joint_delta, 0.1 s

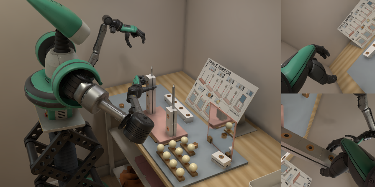R joints 59 51 -83 127 -22 -25 -1, 471 23 214, 96 22 -19, -23 97 1, 61, tips 14 8 125, 23 84 125, 6 84 125, -10 42 57, -22 41 53. L joints 38 20 14 120 36 -100 -16, 526 302 345, 35 1 -94, -89 33 -32, 64, tips 15 -7 124, 24 -86 125, 6 -87 125, -10 -40 66, -22 -39 59. Torso joints 265. Base. Camera -197 -1363 1026, 35 80 -49, 91 -42 -2

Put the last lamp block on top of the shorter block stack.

R500501500502500499500504t500498500i501502500m500502500r500499504l501498504 L500500500500500500500501t500500500i500500500m500500500r500500500l500500500 B500500500
